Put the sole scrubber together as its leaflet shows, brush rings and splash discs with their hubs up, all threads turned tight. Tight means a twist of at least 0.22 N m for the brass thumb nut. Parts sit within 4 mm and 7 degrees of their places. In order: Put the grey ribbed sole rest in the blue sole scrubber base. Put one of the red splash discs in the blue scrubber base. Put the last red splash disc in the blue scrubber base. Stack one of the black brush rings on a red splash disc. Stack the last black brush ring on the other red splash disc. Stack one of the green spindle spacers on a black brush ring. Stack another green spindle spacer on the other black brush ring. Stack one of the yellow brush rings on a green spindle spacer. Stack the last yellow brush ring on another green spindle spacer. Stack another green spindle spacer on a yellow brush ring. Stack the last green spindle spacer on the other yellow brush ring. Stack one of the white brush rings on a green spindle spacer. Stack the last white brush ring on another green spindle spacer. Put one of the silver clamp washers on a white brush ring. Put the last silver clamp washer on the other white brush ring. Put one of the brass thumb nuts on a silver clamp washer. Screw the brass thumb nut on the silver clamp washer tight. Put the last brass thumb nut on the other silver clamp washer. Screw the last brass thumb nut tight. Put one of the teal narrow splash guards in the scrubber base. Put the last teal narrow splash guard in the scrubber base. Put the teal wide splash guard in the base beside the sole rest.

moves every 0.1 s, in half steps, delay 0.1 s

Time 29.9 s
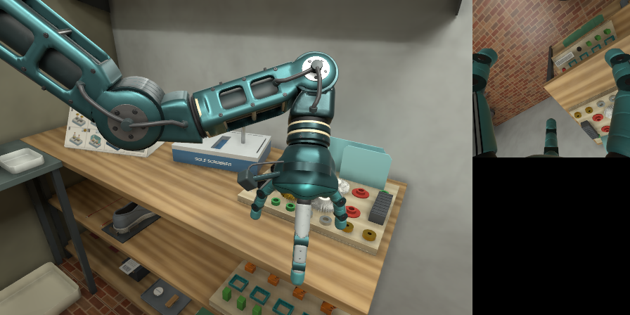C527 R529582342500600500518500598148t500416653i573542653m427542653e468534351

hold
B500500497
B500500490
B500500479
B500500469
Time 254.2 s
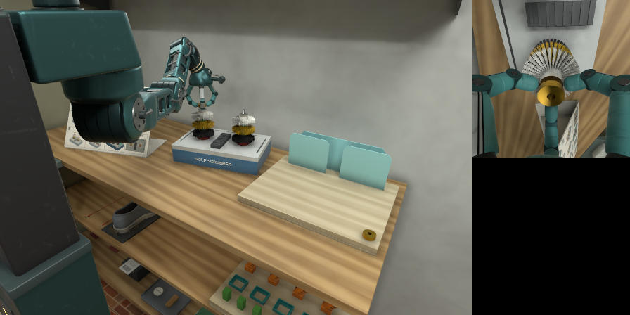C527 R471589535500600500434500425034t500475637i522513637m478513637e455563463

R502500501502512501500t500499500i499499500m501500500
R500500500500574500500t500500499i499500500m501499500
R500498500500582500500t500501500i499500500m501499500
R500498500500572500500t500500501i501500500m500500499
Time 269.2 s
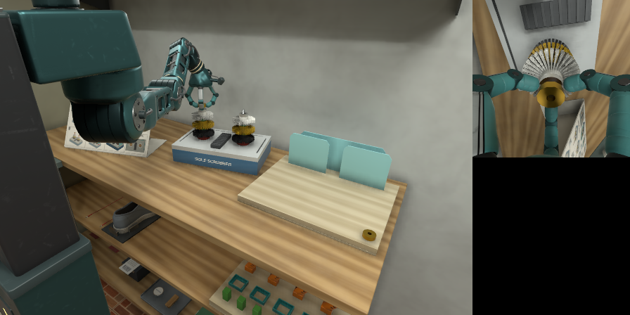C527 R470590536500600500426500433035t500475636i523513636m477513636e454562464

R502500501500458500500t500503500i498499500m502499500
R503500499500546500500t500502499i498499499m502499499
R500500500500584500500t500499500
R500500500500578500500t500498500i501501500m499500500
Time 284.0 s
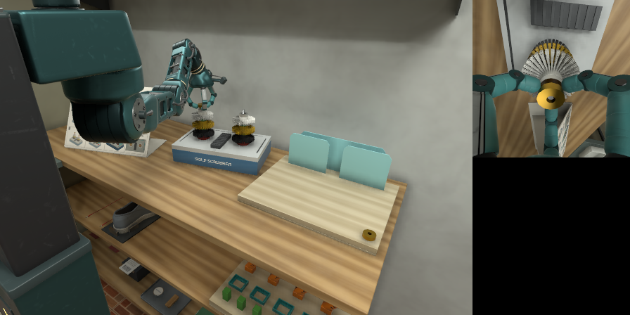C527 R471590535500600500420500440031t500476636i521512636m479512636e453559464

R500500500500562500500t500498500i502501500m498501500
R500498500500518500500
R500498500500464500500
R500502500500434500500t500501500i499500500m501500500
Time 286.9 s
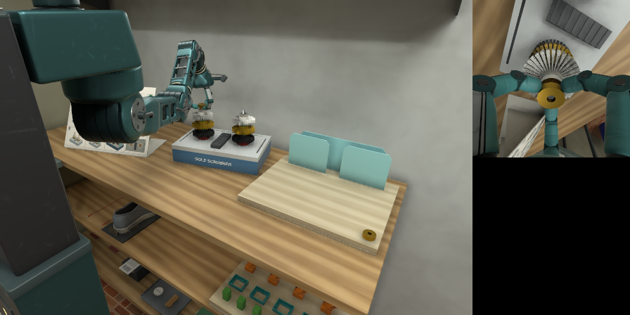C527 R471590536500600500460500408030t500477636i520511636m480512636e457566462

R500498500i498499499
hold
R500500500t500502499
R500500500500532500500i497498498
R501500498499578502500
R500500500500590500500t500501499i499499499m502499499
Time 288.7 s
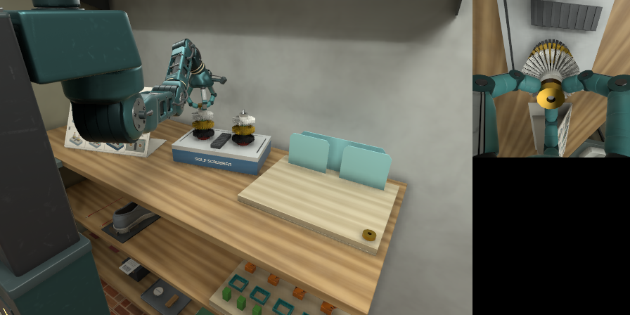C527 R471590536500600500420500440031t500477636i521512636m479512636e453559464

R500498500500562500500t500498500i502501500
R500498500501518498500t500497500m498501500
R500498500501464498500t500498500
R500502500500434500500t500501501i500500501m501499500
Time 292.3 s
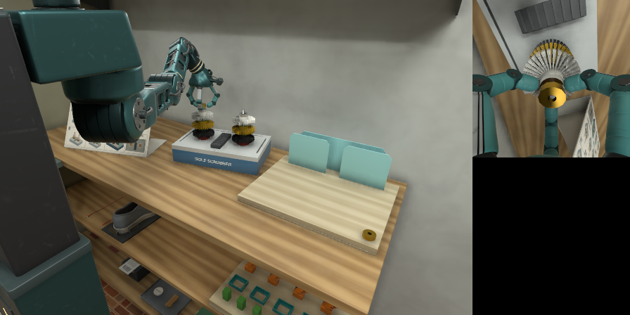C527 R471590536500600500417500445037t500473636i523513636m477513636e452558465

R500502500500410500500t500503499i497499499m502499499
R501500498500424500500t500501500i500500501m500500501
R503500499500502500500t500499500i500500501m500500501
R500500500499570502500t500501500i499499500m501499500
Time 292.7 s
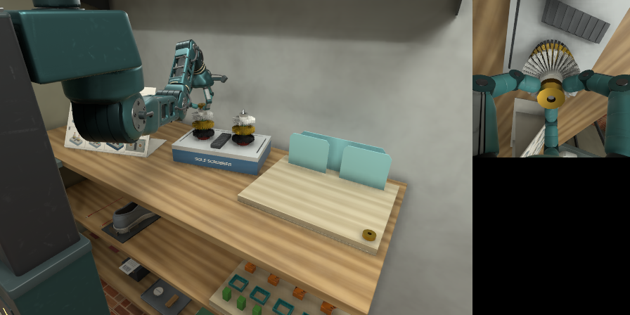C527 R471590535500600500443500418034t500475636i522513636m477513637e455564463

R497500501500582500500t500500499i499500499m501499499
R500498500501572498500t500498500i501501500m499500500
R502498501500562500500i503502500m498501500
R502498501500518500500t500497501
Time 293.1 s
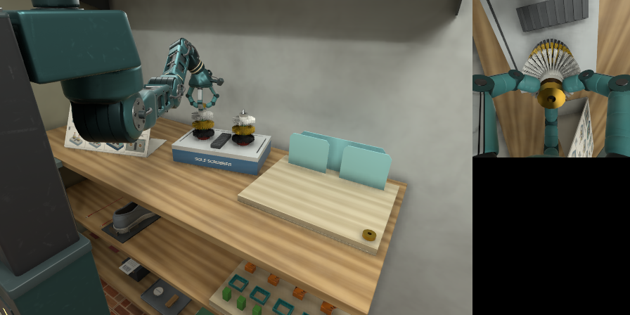C527 R471590536499600500408499461035t500474636i522513636m478513636e452551466

R501500498501464498500
R501502498500436500500t500502500i499500500m501499500
R500500500500418500500t500505500i496498500m504498500
R500500500500404500500
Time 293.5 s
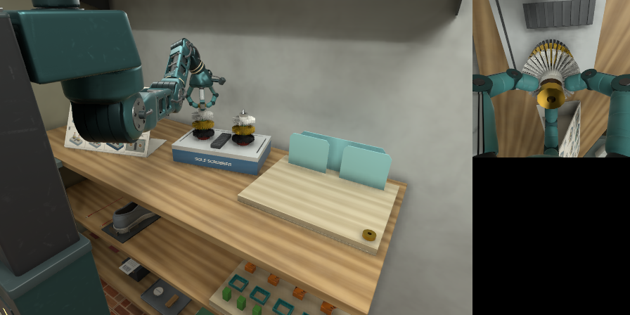C527 R471590536500600500432500427035t500475636i523513636m478513636e454562464

R500500500500458500500t500501499i499499499m501499499
R503500499500544500500t500502498i496498497m504498497
R500500500500582500500i498499498m503498497
R499498502502578501500t500499500i501500500m501500499
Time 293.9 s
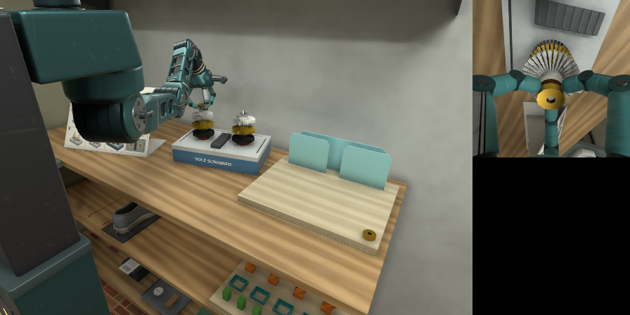C527 R471591536500600500425500434030t500477635i520511635m479512636e453560464

R500498500500568500500t500496501i503502502m498501501
R502498501500544500500i504502502m497502501
R503498499501490498500
R501500498500446500500
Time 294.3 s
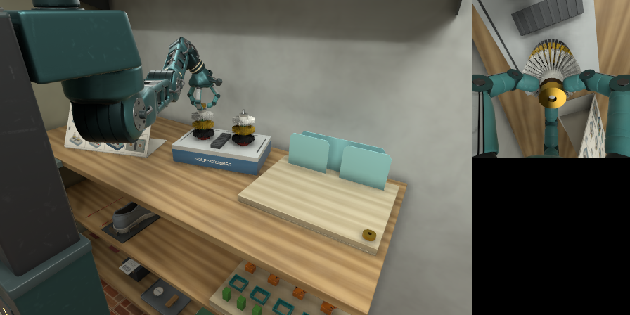C527 R471590536500600500410500456037t500473636i523513637m477513636e452554465

R500502500500426500500t500504500i496498500m503498500
R500500500500410500500t500504499i496498498m503498499
R500500500500424500500t500501500i499500500m501500500
R503500499500502500500t500499500i499500500m501500500
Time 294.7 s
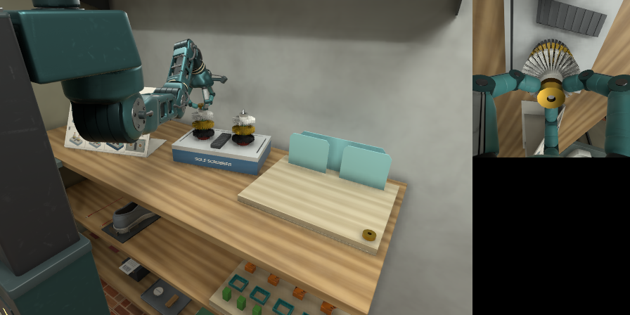C527 R471590536500600500450500413032t500476636i521512636m478513636e456564463

R501500498500570500500t500499500i499499500m502499499
R498500499500582500500i499500500m501499500
R499500502500572500500t500498500i502501500m499500500
R502500501500562500500i503502500m498501500
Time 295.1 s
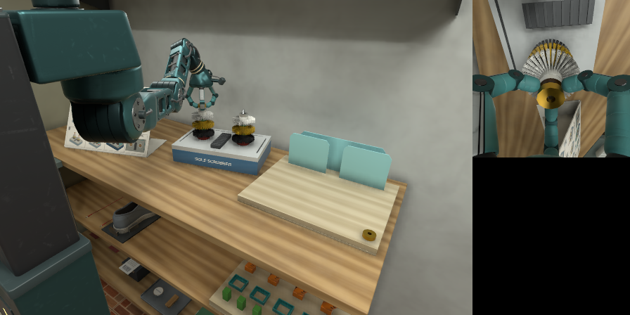C527 R471591536499600500413499451033t500475636i521512636m478513636e452555465

R503498499501518498500m498501500
R500498500501464498500
R498502499500436500500t500502500i499500500m501500500
R500500500500418500500
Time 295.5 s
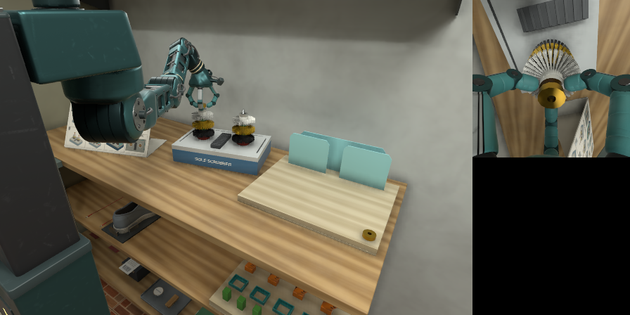C527 R471590536500600500420500439037t500473636i523513636m477514636e453559464

R502500501500404500500t500505498i494497497m506497497
R502500501500458500500t500503500i498499500m502499500
R503500499500544500500t500501499i498499499m502499499
R500500500500582500500t500499501
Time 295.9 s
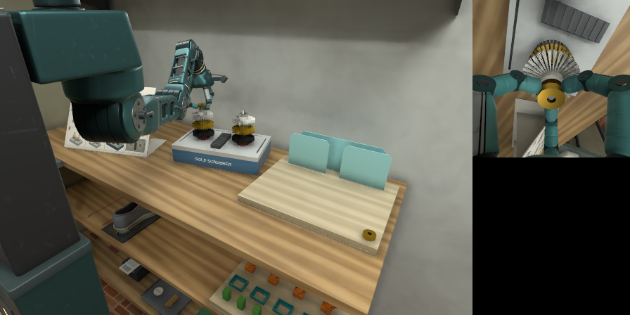C527 R471590535500600500437500423031t500477636i520512635m478513636e454563464

R500500500502578501500t500497501i502501501m500500499
R500498500500568500500t500497501i503502501m498501501
R502498501500544500500t500497500
R501498498500490500500t500498500m498501501
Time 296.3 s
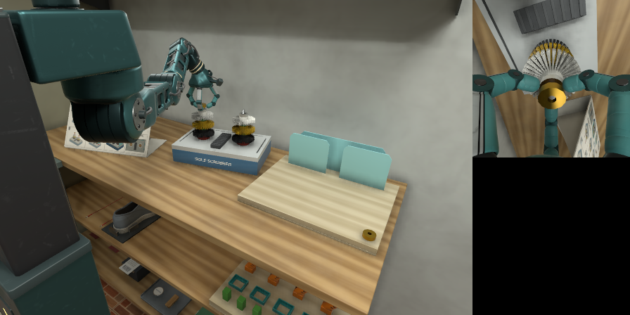C527 R471590536500600500408500462036t500474636i523513636m477513636e451551466

R498502499500446500500
R500502500500426500500t500505500i497498500m504498500
R502500501500410500500t500504499i497498498m504498498
R502500501500410500500t500501500i499500500m501500500
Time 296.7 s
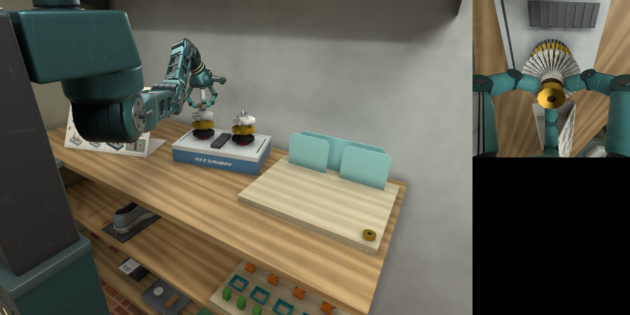C527 R471590536500600500439499420032t500476636i522512636m479512636e455563463

R503498499502446501500t500499500i499500500m501499500
R501498498502482501500t500503498i495497498m506496497
Rt500508496i489494494m512493493
Rt500510494i487492491m515491490
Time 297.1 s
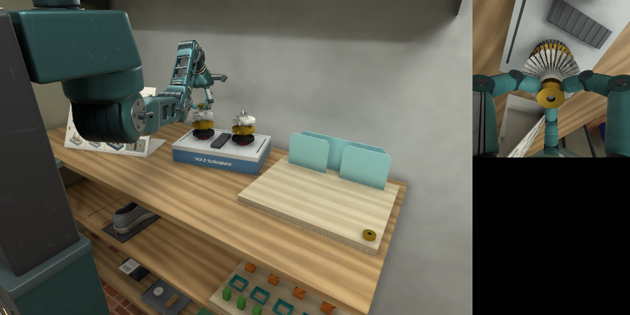C527 R471590536500600500461500408029t500477635i519511635m480512636e457566462

R502500501t500505498i494496496m508495495
Rt500503499i496498498m506496497
Rt500505498i494496497m509495495
R502500501t500508496i490494494m512493492
R502500501500510500500t500507496i490495494
R502500501500538500500t500507496
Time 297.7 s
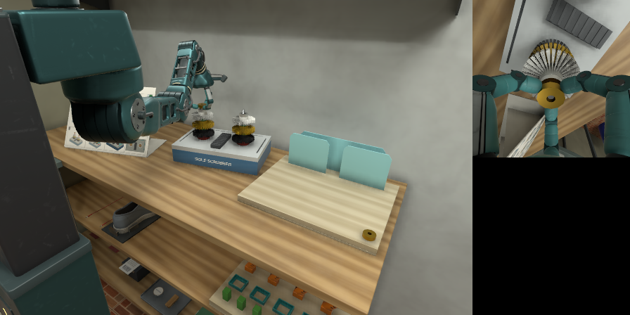C527 R471590536500600501460500408027t500478635i518511635m480512636e457566462

R500500500500562500500t500508495i489494493m514492491
R500500500498572499500t500510494i487493491m516491489
R502500501498574499500i487492491
R502500501500570500500
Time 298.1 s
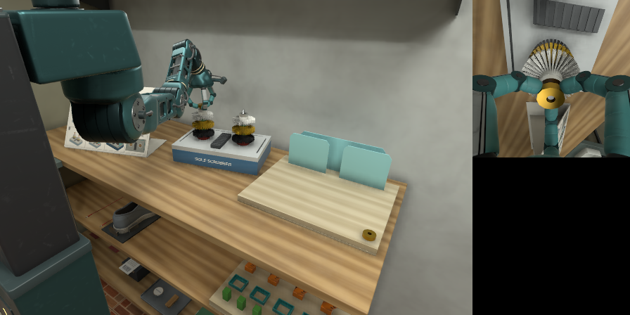C527 R471591535500600500423500436027t500478635i518510634m480511635e452558465

R502500501500562500500t500508496i489494494m513493492
R502500501500538500500t500503499i496498498m505497498
R502498501500514500500t500499500i500500501m500500501
R502500501t500499500i501500500m499500500
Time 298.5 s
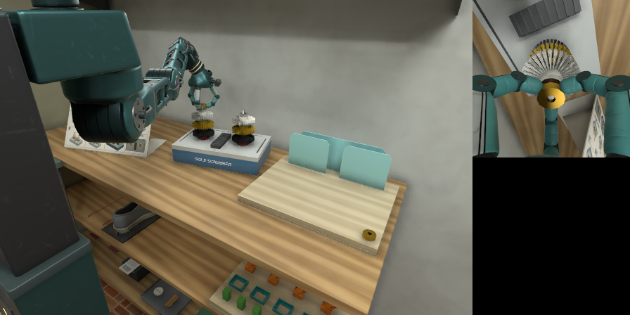C527 R471590536500600501405500468028t500478635i519511635m480512636e451549466

Rt500498499i501501499m499501499
Rt500498500i501501499m499501499
Rt500497499i501501499m499501499
Rt500498500
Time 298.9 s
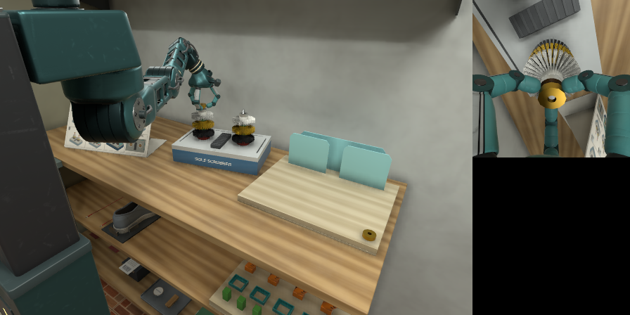C527 R471590536500600500405500468033t500475635i521512635m477513636e451548466

R500500500500494500500t500499500
R500500500500470500500
R500500500500444500500
R501500498500430500500t500502502i500500502m501499501
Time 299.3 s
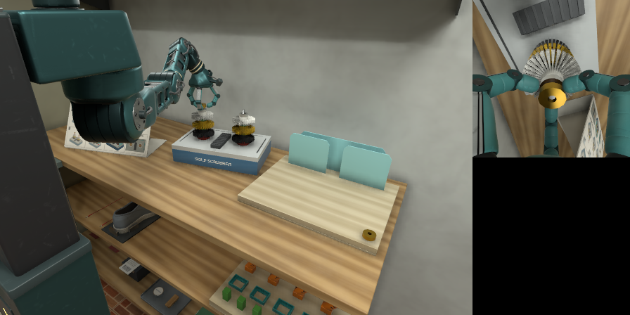C527 R471590536500600500415500448035t500474635i521512635m477513636e452556465

R501500498500414500500t500504502i498499502m503498501
R500500500500404500500t500500501i501501501m501499500
R502500501500434500500t500502499i497498499m504498498
R502500501500474500500t500505496i493496495m507496495
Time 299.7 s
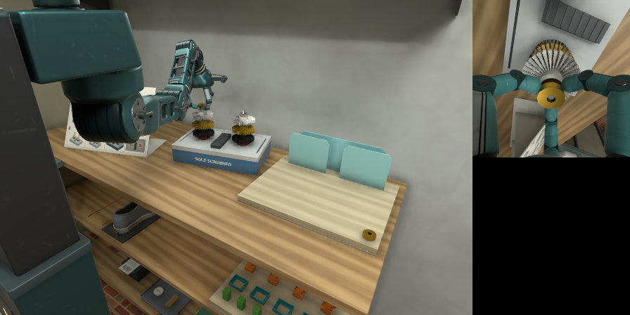C527 R471590536500600500458500409032t500476636i521512636m478512636e457565463

Rt500507496i491495494m509495494
Ri493496496m508495495
Rt500507497i491495495m510494494
R501498498502504501500i490495495
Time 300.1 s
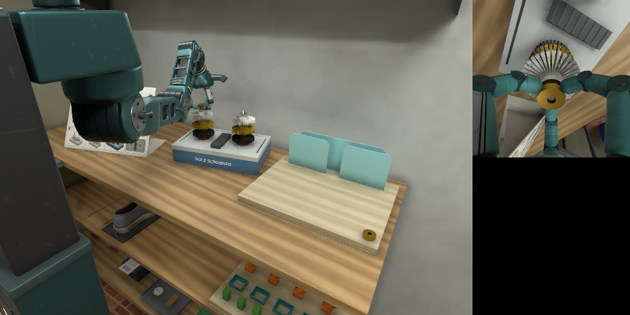C527 R471591536500600500461500408028t500478635i519511635m480512635e457566463

R501498498500528500500t500507496
R500498500499556502500
R500498500499570502500m511494494
R500498500500574500500i490494494m512493493
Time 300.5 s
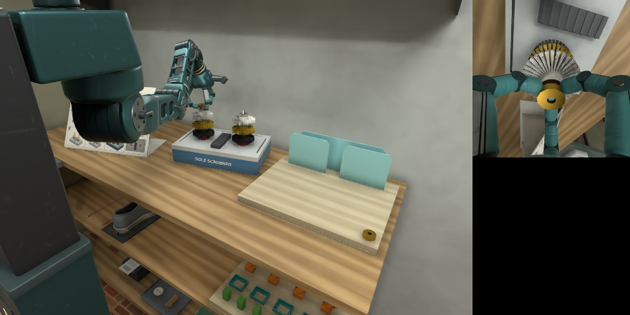C527 R471591536499600500431499428028t500478635i519511635m480512635e454562464

R500498500501572498500t500508495i488493492m513492491
R500498500501566498500t500509495
R500498500500546500500t500504498i494497497m506496497
R500498500500520500500t500499500i500500501m500500501
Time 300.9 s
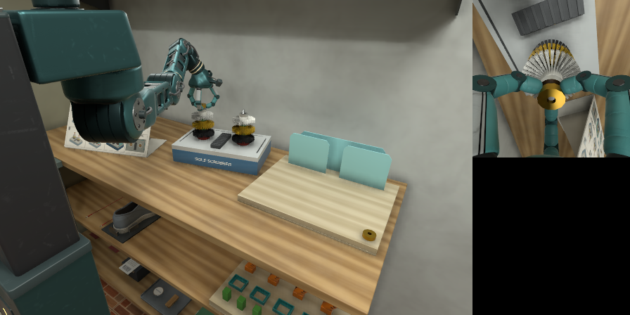C527 R471591535500600500406500466028t500478635i519511635m480512635e451550466

Ri501500500m499501500
Rt500498500i501501500m498501500
Rt500498499i502501499m498501499
hold
R500500500
Rm501500500
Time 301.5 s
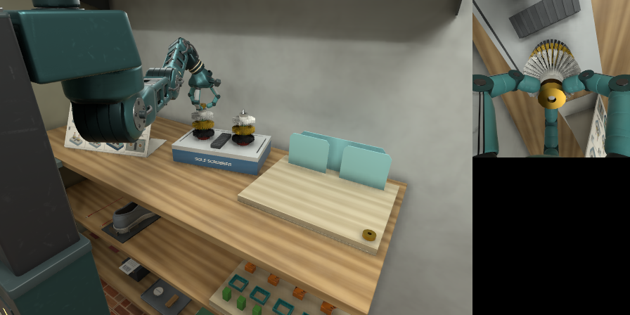C527 R471591536500600501405500468034t500475635i521512635m477513635e451549466

R500500500500478500500t500499500i501500500
R500500500500450500500t500499501i501501501m500500501
R500502500500434500500t500500502i501501502
R503500499498418499500i500500502m501500501
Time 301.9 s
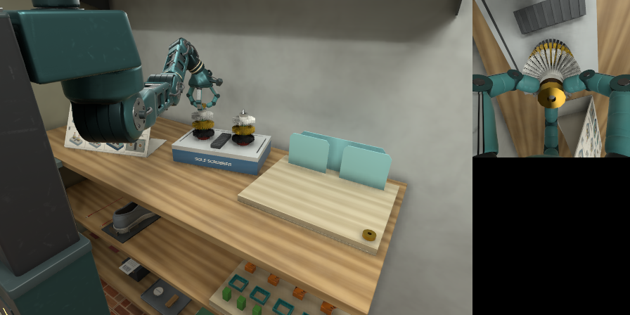C527 R471590536500600501416500446035t500474635i522513635m477513636e452559464

R503500499500402500500t500504499i496498498m505497498
R500500500500422500500t500502500i498499500m502499500
R502500501500466500500t500503499i496498498m503498498
Rt500506497i492495495m508495495
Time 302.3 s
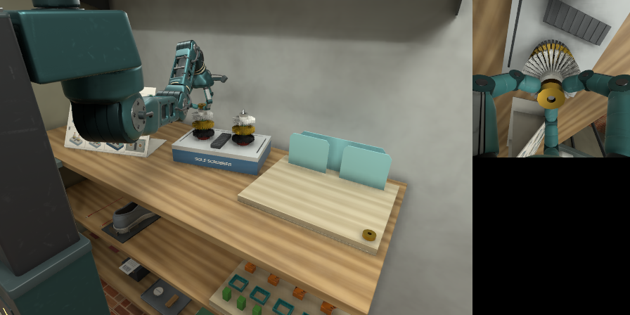C527 R471590536501600500460500409031t500477636i521512636m479512636e457566463

hold
Ri491495495m509495495
Rt500506497i490494494m511494494
R501498498500518500500
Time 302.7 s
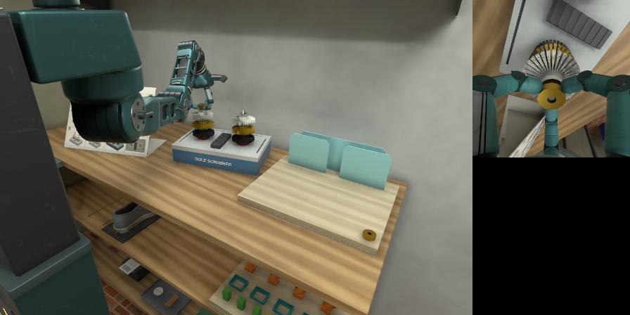C527 R471591536500600500460500408028t500479635i519511635m480512635e457566463

R501498498500548500500
R501498498500568500500
R501498498500574500500
R500498500500572500500i489494494m512493493
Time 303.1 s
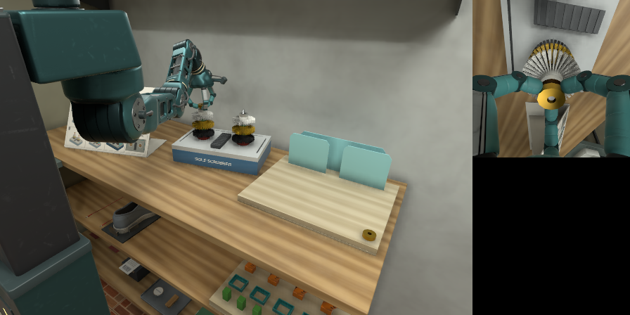C527 R471591536500600500424500435028t500479635i519511635m480512635e453560464

R500498500500568500500t500508495i487493492m514492491
R500498500500554500500t500505498i492496496m508495496
R500498500500528500500t500501500i499499500m501500500
Rt500499500i501500500m499500500
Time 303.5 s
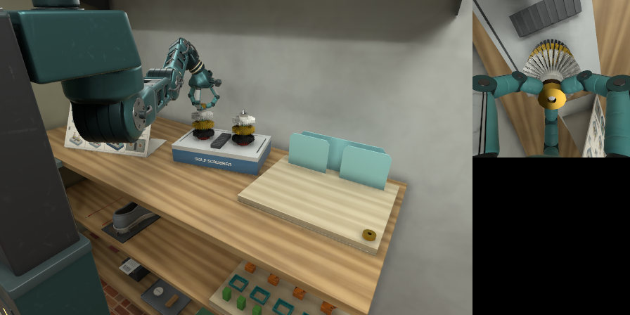C527 R471591536500600500405500468028t500479635i520511635m480512636e451548466

Rt500498500m499501500
Rt500497499i501501499m498501499
Ri501501499
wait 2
R500500500500486500500
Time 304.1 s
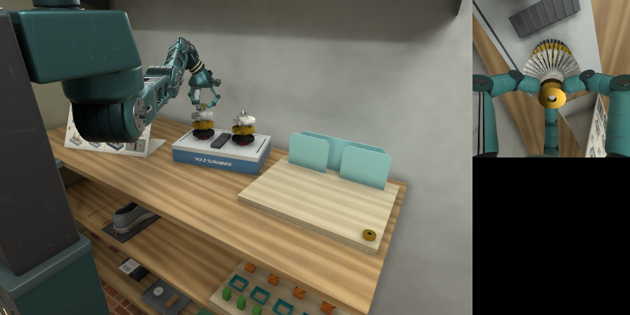C527 R471590536500600500405500468034t500475634i522513635m477513635e451548466

R500500500500458500500
R501502498500438500500
R503500499500424500500t500502502i498499502m502499501
R503500499500408500500m503498501
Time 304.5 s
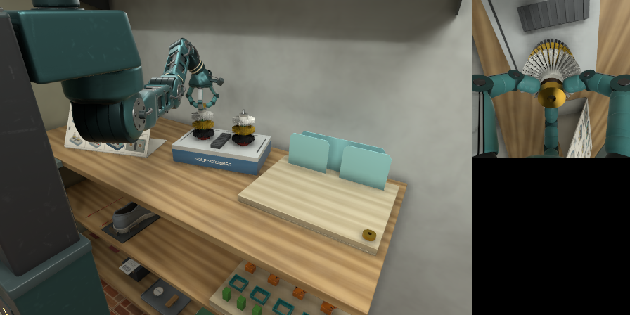C527 R471591536500600500422500438034t500475634i522513635m477513635e453561464

R500500500500412500500i497499501
R502500501500450500500t500502499i497498498m503498498
Rt500506496i492495494m508495494
Rt500508495i490494493m511494493
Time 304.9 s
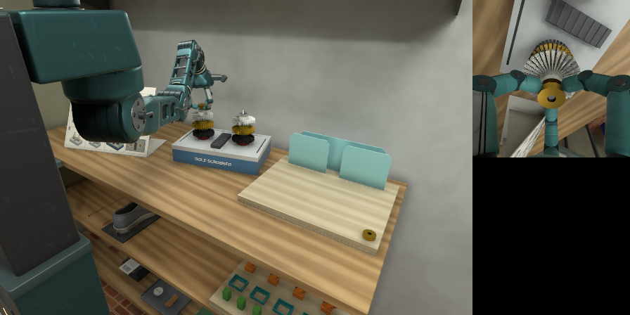C527 R471590536500600500461500408030t500477636i520512636m479512636e457565463

Rt500507496i491495494
Ri491495495
R501498498502512501500m511494494
R501498498500540500500
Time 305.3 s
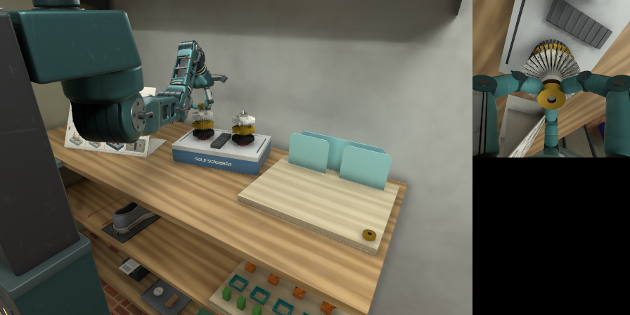C527 R471591536500600500457500410028t500479635i519511635m479512635e457566463

R501498498500564500500
R501498498500572500500
R501498498500572500500t500507496i490494494m512493493
R500498500500570500500t500508495i488493492m513492491
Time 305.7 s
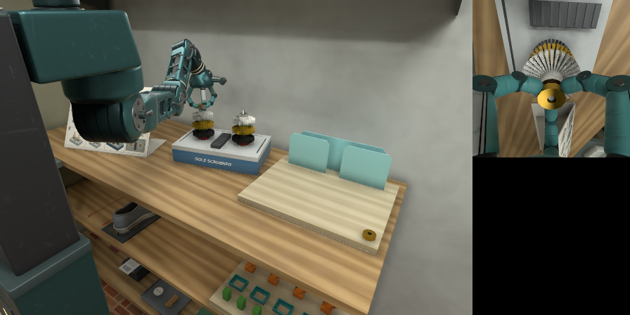C527 R471591536499600500418500442027t500479635i519511635m479512635e453559464

R500498500500560500500t500506497i492496495m509495494
R500498500500534500500t500501499i497499499m503498499
R500496500501512498500t500499500i501500500m499500500
Rt500498500m499501500
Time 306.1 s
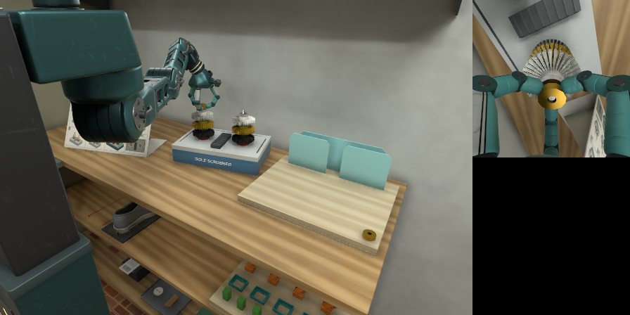C527 R471591536500600500405500468029t500478635i520511636m479512636e451549466

Rt500498500i501501500m498501500
Rt500497500i502501500
R500500500t500498500i501501499m498501499
hold
R500502500497494501500t500498500i501501500m501500500
R500500500497468501500t500498501m500500501
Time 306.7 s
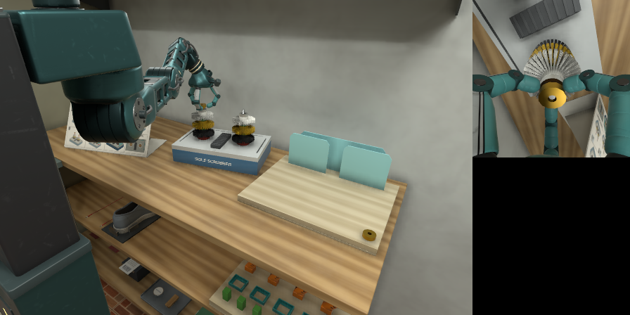C527 R471590536500600500405500468035t500475635i522513635m476514635e451548466

R501500498500442500500t500501501i500500501
R501502498502428501500t500504501i497498501m503498501
R500500500500426500500
R502500501500448500500t500499500i500500501m501500500
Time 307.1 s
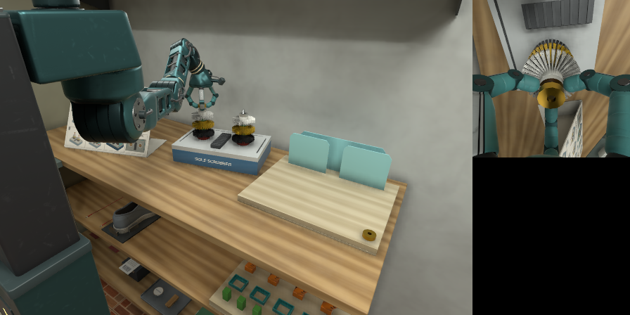C527 R471591536500600500428500430033t500476636i521512636m478513636e454562464

Rt500503498i495497497m505497497
R501500498t500506496i491495494m510494494
Rt500508496i490494493m511494493
Rt500507496i489494493m511493493
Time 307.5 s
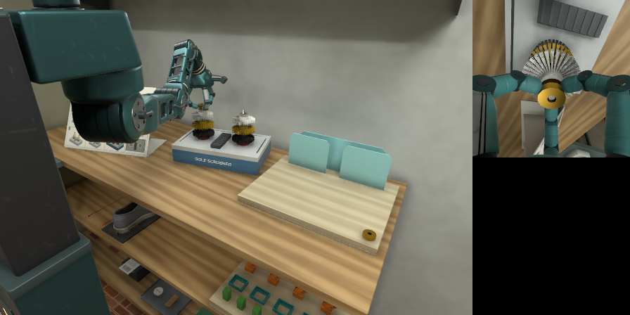C527 R471591536500600500440500420028t500478635i519511635m480512636e455564463

R501498498500502500500
R501498498500526500500
R501498498500558500500t500507496i489494493m512493492
R501498498500574500500t500508496i488493492m513492491
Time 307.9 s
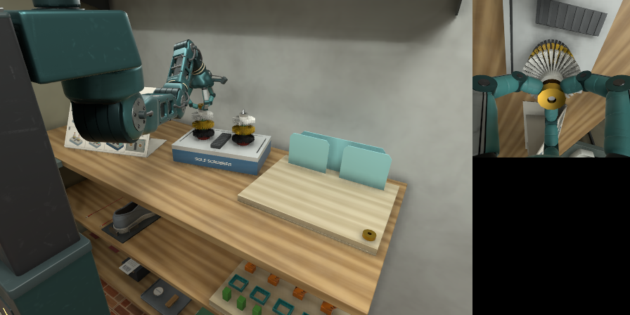C527 R471591536499600500429500429027t500479634i519511635m480512635e453560464

R500496500500576500500t500509495i486492491m515492490
R501496498501554498500i485492489m516491489
R501496498501522498500
Rt500508495i487493491m514492491
